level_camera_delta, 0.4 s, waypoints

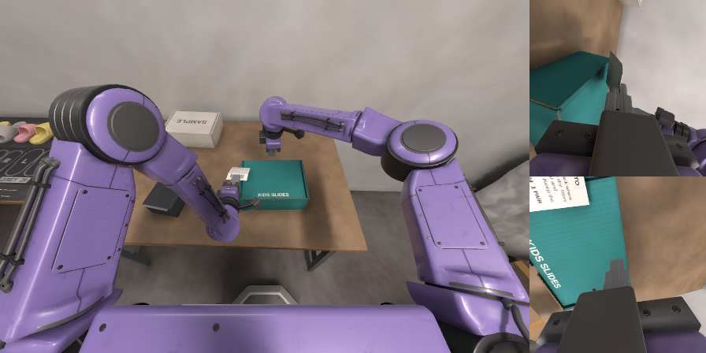R 28 495 494, 0 98 20, -3 -20 98, 0. L -104 521 385, 5 26 97, 2 -97 26, 0. Base. Head 0 53. Camera 673, 0 80 61, 100 0 0

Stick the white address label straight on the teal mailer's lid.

R500500501 L620490530500494499499 B500500500
